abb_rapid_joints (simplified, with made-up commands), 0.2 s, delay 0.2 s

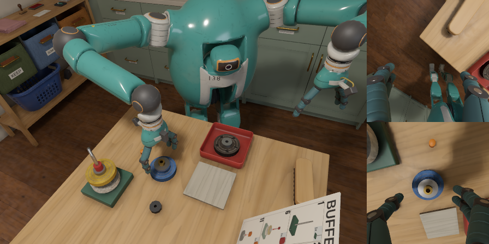R joints 98 81 -92 107 -78 76 92, 438 -313 77, 0 0 -100, -66 75 0, 99, tips 0 -58 145, 12 58 147, -12 57 146. L joints 89 64 -61 104 -82 99 -29, 445 198 150, 0 0 -100, 0 -100 0, 126, tips 0 75 145, 12 -74 147, -12 -74 147. Torso joints 483. Base. Camera 919 -295 690, -70 10 -71, 21 97 -8
T_ROB_R: MoveAbsJ [98.1,81.2,-92.2,107.1,-78.2,76.1,92.2], v10, fine, tool0;
T_ROB_R: g_MoveTo 98.5;
T_ROB_R: Set_thumb [0.0,-58.3,145.4];
T_ROB_R: Set_index [11.5,57.5,146.5];
T_ROB_R: Set_middle [-11.5,57.1,146.3];
T_ROB_L: MoveAbsJ [89.0,63.8,-60.6,104.5,-81.6,98.9,-28.9], v10, fine, tool0;
T_ROB_L: g_MoveTo 126.1;
T_ROB_L: Set_thumb [0.0,75.1,145.4];
T_ROB_L: Set_index [11.5,-74.1,146.5];
T_ROB_L: Set_middle [-11.5,-74.1,146.5];
Set_torso [482.9];
Set_base [0.0,0.0,0.0];

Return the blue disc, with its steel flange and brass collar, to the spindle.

T_ROB_R: MoveAbsJ [97.2,81.0,-92.3,107.0,-78.7,75.2,92.0], v20, fine, tool0;
T_ROB_R: g_MoveTo 99.1;
T_ROB_R: Set_thumb [0.0,-58.5,145.4];
T_ROB_R: Set_index [11.5,57.9,146.4];
T_ROB_R: Set_middle [-11.5,58.0,146.2];
Set_base [0.1,-0.1,0.0];
